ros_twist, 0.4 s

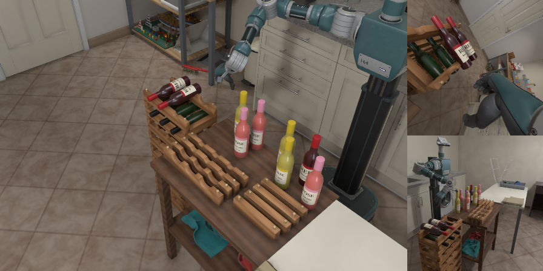R 395 -500 153, -35 -3 -94, 9 -100 0, 67, tips 17 6 123, 21 88 125, 3 88 126, -13 89 121, -28 90 109. Base. Camera 1414 558 1146, -48 -57 -67, -76 65 -1

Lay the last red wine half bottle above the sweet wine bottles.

twist: {linear: {x: 0.004, y: 0.001, z: 0.012}, angular: {x: 0.01, y: -0.04, z: 0.04}}
gripper: {position: 0.069}
thumb: {thumb_x: -0.005, thumb_y: -0.005, thumb_z: 0.003}
index: {index_x: 0.000, index_y: 0.002, index_z: 0.000}
middle: {middle_x: 0.003, middle_y: 0.005, middle_z: 0.000}
ring: {ring_x: 0.001, ring_y: 0.003, ring_z: 0.000}
little: {little_x: 0.000, little_y: 0.003, little_z: -0.003}
cmd_vel: {linear: {x: -0.001, y: 0.001}, angular: {z: -0.001}}
